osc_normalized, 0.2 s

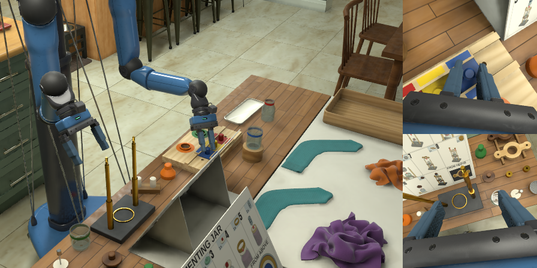R 404 -395 275, 60 -8 -80, -13 -99 0, 94. L 535 103 63, 47 -41 -78, -66 -75 -1, 27. Base. Camera 1251 -1352 1133, -39 75 -53, 88 48 4

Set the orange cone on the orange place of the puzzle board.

[0.000, 0.000, 0.000, 0.000, 0.000, 0.000, -1.00, -0.051, 0.042, 0.104, 0.000, 0.000, 0.000, 0.43, 0.000, 0.000, 0.000]
